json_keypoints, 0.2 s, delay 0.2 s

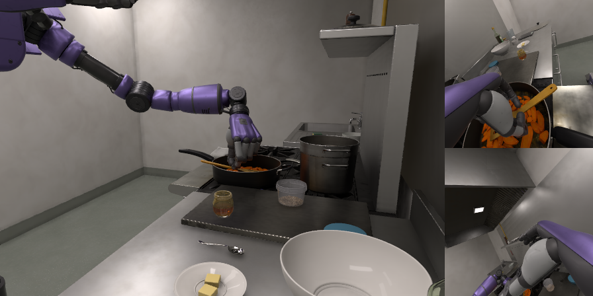R 682 -42 1520, -20 96 -21, 87 27 42, 168, tips 26 -19 216, 37 182 218, 7 183 219, -22 184 213, -49 181 180. L 802 617 974, -12 -8 -99, -59 81 0, 6, tips 29 -59 196, 31 -102 198, 12 -79 110, -18 -75 98, -39 -73 89. Camera 1209 -589 1348, -35 91 -22, 94 35 -1
{"right": {"points": [705.9, -156.8, 1544.9, 600.7, -67.0, 1480.8, 764.0, -16.6, 1559.3], "thumb": [26.2, -18.5, 216.2], "index": [36.9, 182.3, 218.3], "middle": [7.0, 183.1, 219.3], "ring": [-21.9, 183.8, 212.8], "little": [-49.1, 180.7, 180.0]}, "left": {"points": [816.2, 626.5, 1092.4, 794.8, 627.2, 973.6, 809.9, 606.2, 973.6], "thumb": [28.7, -58.8, 195.8], "index": [30.8, -102.3, 198.3], "middle": [11.6, -79.4, 109.9], "ring": [-17.6, -75.0, 97.6], "little": [-39.3, -73.1, 88.7]}}

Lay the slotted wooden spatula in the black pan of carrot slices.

{"right": {"points": [705.8, -156.9, 1544.9, 600.8, -67.0, 1480.7, 763.9, -16.7, 1559.4], "thumb": [26.1, -18.5, 216.2]}, "left": {"points": [816.4, 626.7, 1092.3, 789.9, 634.3, 973.6, 815.1, 599.5, 973.5], "thumb": [28.7, -48.1, 195.6], "index": [28.8, -116.3, 197.3], "middle": [11.3, -76.7, 127.6], "ring": [-17.4, -68.0, 109.4], "little": [-37.7, -68.9, 100.9]}}
